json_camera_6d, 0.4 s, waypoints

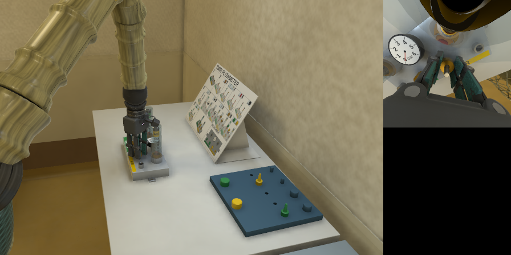R -198 86 1326, -3 89 45, -51 38 -78, 27. Base. Camera 743, 3 -89 -45
{"arm": {"position": [-0.198, 0.086, 1.326], "rotation": [0.863, 0.251, -0.439, -0.505, 0.376, -0.777], "gripper": 0.027}, "base": [0.000, 0.000, 0.000]}

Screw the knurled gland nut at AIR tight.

{"arm": {"position": [-0.200, 0.087, 1.327], "rotation": [0.521, 0.396, -0.756, -0.853, 0.214, -0.476], "gripper": 0.022}, "base": [0.000, 0.000, 0.000]}
